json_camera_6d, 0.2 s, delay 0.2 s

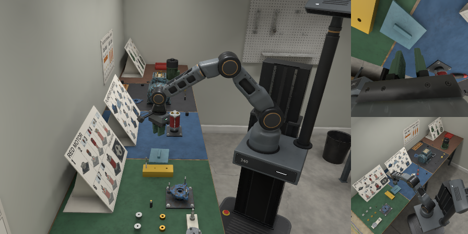R -81 70 1396, -4 89 45, -71 -34 61, 22. Base. Camera 840, 4 -89 -45
{"arm": {"position": [-0.081, 0.070, 1.396], "rotation": [-0.702, 0.300, -0.646, -0.711, -0.344, 0.614], "gripper": 0.022}, "base": [0.000, 0.000, 0.000]}

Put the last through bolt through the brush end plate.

{"arm": {"position": [-0.105, 0.103, 1.343], "rotation": [-0.468, 0.380, -0.798, -0.883, -0.245, 0.401], "gripper": 0.022}, "base": [0.000, 0.000, 0.000]}
